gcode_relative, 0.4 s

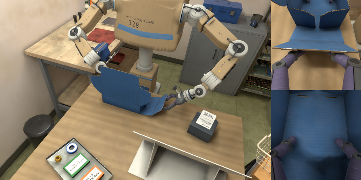R 357 -17 18, 1 62 -79, 100 0 0, 84, tips 0 -50 146, 0 50 146. L 356 239 57, 6 -74 -67, -100 -9 0, 44, tips 0 30 147, 0 -30 147. Base. Camera 1158 335 887, -69 -24 -68, -36 93 4

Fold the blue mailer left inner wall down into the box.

T1 G91 G1 X0.0 Y0.0 Z0.0 A0.0 B0.0 C0.0 S86.3
T2 G91 G1 X-0.4 Y-34.0 Z32.1 A0.6 B-4.4 C-4.1 S43.7
